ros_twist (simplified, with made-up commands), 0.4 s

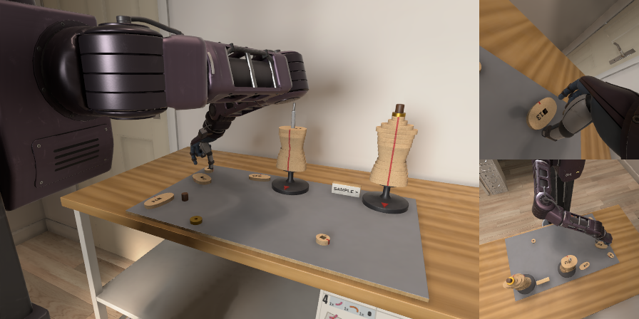R 541 21 67, 9 -3 -100, 30 96 0, 38, tips 13 5 105, 13 74 105, 5 36 63, -9 34 56, -18 33 50. Base. Camera -207 -421 360, 87 37 -31, 39 -92 -1

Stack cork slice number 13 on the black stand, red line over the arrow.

twist: {linear: {x: 0.002, y: -0.007, z: 0.009}, angular: {x: 0.10, y: 0.18, z: -0.80}}
gripper: {position: 0.039}
thumb: {thumb_x: 0.000, thumb_y: 0.000, thumb_z: 0.000}
index: {index_x: 0.000, index_y: 0.000, index_z: 0.000}
middle: {middle_x: 0.000, middle_y: 0.000, middle_z: 0.000}
ring: {ring_x: 0.003, ring_y: 0.000, ring_z: 0.000}
little: {little_x: 0.000, little_y: 0.000, little_z: 0.000}
cmd_vel: {linear: {x: 0.000, y: 0.000}, angular: {z: 0.000}}
